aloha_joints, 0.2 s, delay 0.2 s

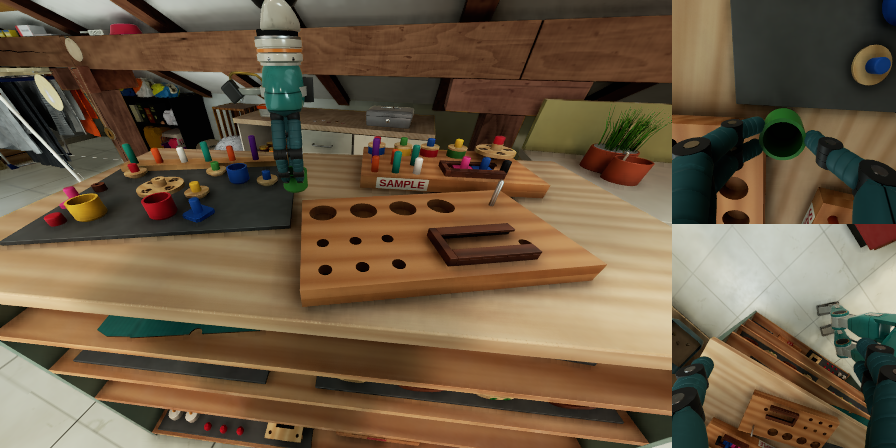R joints 92 88 -48 117 115 -107 -112, 360 -294 335, 0 1 -100, -98 21 0, 126, tips 0 -75 146, 12 74 147, -12 74 147. L joints 54 92 -55 115 -91 75 91, 382 389 83, 0 0 -100, 62 79 0, 36, tips 0 27 146, 12 -25 147, -12 -27 147. Torso joints 472. Base. Head 46 36. Camera 169 63 239, 56 58 -59, 72 -70 0
[0.948, 1.598, -0.955, 2.012, -1.595, 1.311, 1.582, 0.29, 0.000, 0.027, 0.146, 0.012, -0.025, 0.147, -0.012, -0.027, 0.147, 1.607, 1.544, -0.845, 2.037, 2.011, -1.866, -1.954, 1.00, 0.000, -0.075, 0.146, 0.012, 0.074, 0.147, -0.012, 0.074, 0.147, 0.472, 0.000, 0.000, 0.000, 0.800, 0.627]

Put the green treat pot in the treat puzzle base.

[1.115, 1.310, -0.968, 1.885, -1.668, 1.489, 1.720, 0.17, 0.000, 0.017, 0.142, 0.012, -0.018, 0.145, -0.012, -0.019, 0.145, 1.606, 1.545, -0.844, 2.037, 2.012, -1.865, -1.955, 1.00, 0.000, -0.075, 0.146, 0.012, 0.074, 0.147, -0.012, 0.074, 0.147, 0.472, 0.000, 0.000, 0.000, 0.798, 0.626]
